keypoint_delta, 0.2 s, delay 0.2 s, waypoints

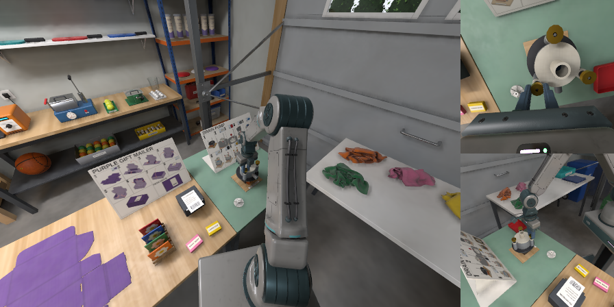R 88 663 583, -1 100 0, 87 1 50, 24. Base. Camera 820, 0 68 73, 100 0 0

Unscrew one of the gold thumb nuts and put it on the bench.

R500497500535501504461500500 B500500500
